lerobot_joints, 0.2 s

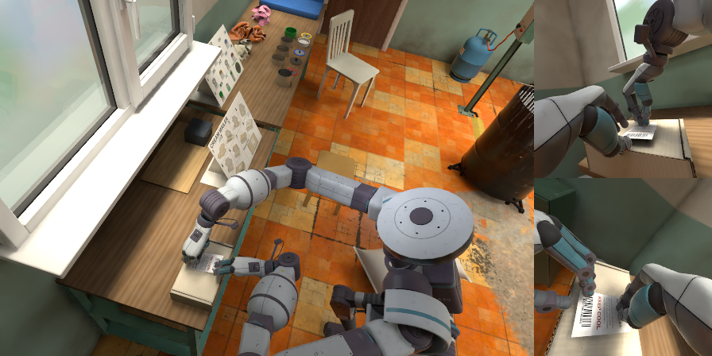R joints 109 23 -66 88 78 -69 -9, 804 102 100, 0 -1 -100, 36 93 -1, 0, tips 20 52 152, 30 63 154, 6 62 154. L joints 130 38 -116 135 6 -113 137, 698 112 113, 70 2 -71, -60 -52 -61, 18, tips 22 -39 154, 30 -77 155, 6 -77 154. Torso joints 268. Base. Camera 539 637 1328, 8 -64 -77, -95 -28 13
{"right_j1.pos": 109.3, "right_j2.pos": 22.6, "right_j3.pos": -66.3, "right_j4.pos": 88.2, "right_j5.pos": 78.3, "right_j6.pos": -69.4, "right_j7.pos": -9.1, "right_grip.pos": 0, "right_thumb_x.pos": 19.6, "right_thumb_y.pos": 51.5, "right_thumb_z.pos": 152.3, "right_index_x.pos": 29.5, "right_index_y.pos": 63.3, "right_index_z.pos": 154.1, "right_middle_x.pos": 5.8, "right_middle_y.pos": 62.3, "right_middle_z.pos": 153.8, "left_j1.pos": 130.1, "left_j2.pos": 37.8, "left_j3.pos": -115.9, "left_j4.pos": 135.2, "left_j5.pos": 6.4, "left_j6.pos": -112.9, "left_j7.pos": 137.3, "left_grip.pos": 15, "left_thumb_x.pos": 21.6, "left_thumb_y.pos": -38.6, "left_thumb_z.pos": 153.6, "left_index_x.pos": 30.0, "left_index_y.pos": -77.1, "left_index_z.pos": 154.6, "left_middle_x.pos": 5.6, "left_middle_y.pos": -77.2, "left_middle_z.pos": 154.3, "t1.pos": 267.6, "forward.pos": 0.0, "left.pos": 0.0, "turn_left.pos": 0.0}

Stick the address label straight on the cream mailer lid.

{"right_j1.pos": 109.1, "right_j2.pos": 22.6, "right_j3.pos": -66.5, "right_j4.pos": 88.2, "right_j5.pos": 78.0, "right_j6.pos": -69.1, "right_j7.pos": -9.2, "right_grip.pos": 0, "right_thumb_x.pos": 22.6, "right_thumb_y.pos": 61.1, "right_thumb_z.pos": 149.5, "right_index_x.pos": 29.1, "right_index_y.pos": 56.5, "right_index_z.pos": 151.4, "right_middle_x.pos": 6.1, "right_middle_y.pos": 60.0, "right_middle_z.pos": 153.2, "left_j1.pos": 134.3, "left_j2.pos": 43.5, "left_j3.pos": -118.6, "left_j4.pos": 138.5, "left_j5.pos": 5.5, "left_j6.pos": -106.6, "left_j7.pos": 132.8, "left_grip.pos": 16, "left_thumb_x.pos": 21.4, "left_thumb_y.pos": -38.7, "left_thumb_z.pos": 153.6, "left_index_x.pos": 30.0, "left_index_y.pos": -77.3, "left_index_z.pos": 154.7, "left_middle_x.pos": 5.7, "left_middle_y.pos": -78.2, "left_middle_z.pos": 154.5, "t1.pos": 266.3, "forward.pos": 0.0, "left.pos": 0.0, "turn_left.pos": 0.0}
